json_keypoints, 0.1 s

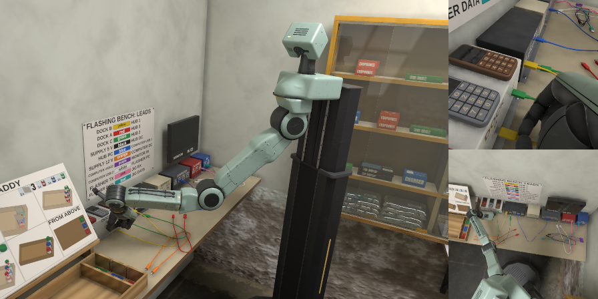R 671 -307 35, 33 -25 -91, -82 -55 -15, 0, tips 21 45 129, 25 62 131, 8 53 78, -14 51 69. Base. Camera 895 952 817, -47 -82 -31, -88 47 7
{"arm": {"points": [631.4, -276.8, 144.1, 679.7, -301.1, 36.5, 663.3, -312.0, 33.5], "thumb": [21.4, 44.6, 128.8], "index": [25.1, 62.4, 131.2], "middle": [8.4, 53.0, 77.7], "ring": [-13.5, 51.3, 68.8]}, "base": [0.0, 0.0, 0.000]}

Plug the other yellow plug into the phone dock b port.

{"arm": {"points": [633.6, -281.1, 144.0, 681.9, -305.3, 36.4, 665.5, -316.3, 33.3], "thumb": [23.4, 54.1, 124.3], "index": [27.1, 53.4, 125.7], "middle": [8.4, 54.3, 76.2], "ring": [-13.5, 51.3, 68.7]}}
